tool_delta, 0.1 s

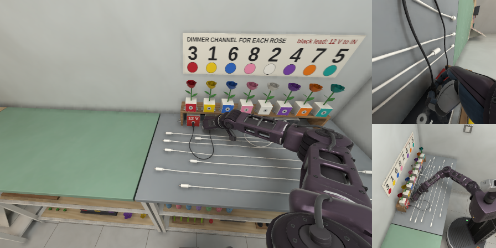R 124 516 539, 18 68 71, -98 20 6, 1, tips 17 30 90, 15 49 92, 5 38 53, -9 36 47, -18 35 42. Base. Camera 542, 0 68 73, 100 0 0

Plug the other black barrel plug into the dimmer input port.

R498499503500500500499t502522485i505478484m500500500r500499500l501499501 B500500500
